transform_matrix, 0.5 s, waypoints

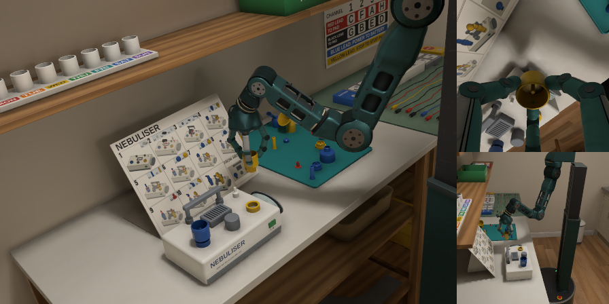R 403 270 166, -1 0 -100, -92 -40 1, 37, tips 0 -27 151, 23 13 151, -23 13 151. Base. Camera -641 886 827, 78 -41 -47, -52 -84 -13
matrix: 0.402 -0.915 -0.009 0.403 -0.915 -0.402 -0.005 0.270 0.000 0.010 -1.000 0.166; gripper: 0.037; thumb: 0.000 -0.027 0.151; index: 0.023 0.013 0.151; middle: -0.023 0.013 0.151
base: 0.000 0.000 0.000

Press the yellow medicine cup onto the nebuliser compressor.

matrix: 0.609 -0.793 -0.007 0.310 -0.793 -0.609 0.001 0.335 -0.005 0.005 -1.000 0.170; gripper: 0.022; thumb: 0.000 0.001 0.137; index: -0.009 -0.005 0.130; middle: 0.011 -0.007 0.129
